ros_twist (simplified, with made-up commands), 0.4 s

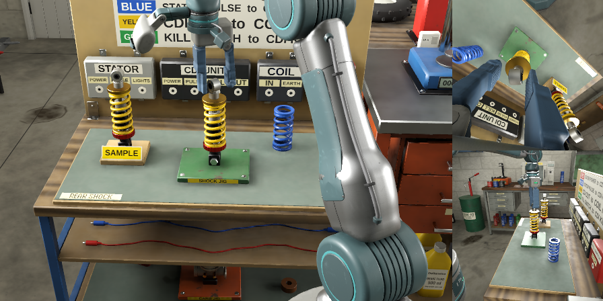R 603 131 239, 0 -1 -100, -6 100 -1, 48. Base. Camera -538 370 777, 83 -21 -52, -24 -97 0

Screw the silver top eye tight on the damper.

twist: {linear: {x: -0.036, y: -0.023, z: 0.000}, angular: {x: 0.00, y: 0.03, z: 2.12}}
gripper: {position: 0.048}
cmd_vel: {linear: {x: 0.000, y: 0.000}, angular: {z: 0.000}}
